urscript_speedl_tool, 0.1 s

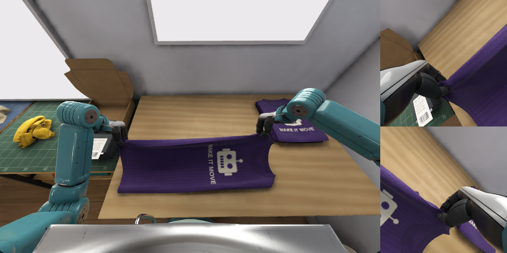R 313 463 313, 0 95 -31, -1 31 95, 0, tips 16 43 122, 20 58 125, 4 56 125. L -286 471 277, 0 95 -31, 1 -31 -95, 0, tips 15 -43 123, 21 -56 126, 4 -53 124. Base. Head 0 52. Camera 604, 0 79 62, 100 0 0

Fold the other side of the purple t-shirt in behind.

speedl(in_tool([0.001, 0.027, 0.007, 0.00, 0.00, 0.00]), a=5) # right
rq_move(255) # right
set_thumb([0.000, 0.000, 0.000]) # right
set_index([0.000, 0.000, 0.000]) # right
set_middle([0.000, 0.000, 0.000]) # right
speedl(in_tool([0.000, -0.019, 0.014, 0.00, 0.00, 0.00]), a=5) # left
rq_move(255) # left
set_thumb([0.000, 0.000, 0.000]) # left
set_index([0.000, 0.000, 0.000]) # left
set_middle([0.000, 0.000, 0.000]) # left
set_base([0.000, 0.000, 0.00])
set_head([0.00, 0.00])
